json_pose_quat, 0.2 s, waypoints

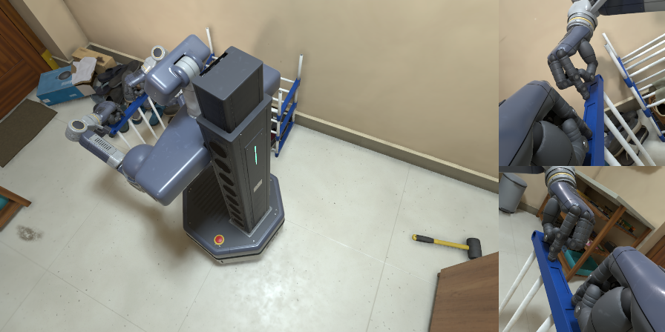R 570 -38 588, 8 44 -89, 34 83 44, 0, tips 22 44 81, 17 48 124, 6 43 75, -10 40 66, -23 38 60. L 545 56 583, 9 -45 -89, -34 83 -45, 0, tips 21 -44 80, 17 -48 125, 6 -44 74, -10 -40 66, -23 -39 60. Base. Camera -450 320 1586, 33 -35 -88, -79 -62 -5
{"right": {"position": [0.570, -0.038, 0.588], "rotation": [0.002, -0.177, -0.957, -0.231], "gripper": 0.000, "thumb": [0.022, 0.044, 0.081], "index": [0.017, 0.048, 0.124], "middle": [0.006, 0.043, 0.075], "ring": [-0.010, 0.040, 0.066], "little": [-0.023, 0.038, 0.060]}, "left": {"position": [0.545, 0.056, 0.583], "rotation": [0.001, -0.178, 0.956, -0.233], "gripper": 0.000, "thumb": [0.021, -0.044, 0.080], "index": [0.017, -0.048, 0.125], "middle": [0.006, -0.044, 0.074], "ring": [-0.010, -0.040, 0.066], "little": [-0.023, -0.039, 0.060]}, "base": [0.000, 0.000, 0.000]}

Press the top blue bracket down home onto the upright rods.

{"right": {"index": [0.017, 0.047, 0.125], "little": [-0.022, 0.038, 0.061]}, "left": {"position": [0.545, 0.056, 0.572], "rotation": [-0.003, -0.179, 0.957, -0.228], "index": [0.018, -0.046, 0.124], "middle": [0.006, -0.043, 0.075], "little": [-0.022, -0.038, 0.060]}}
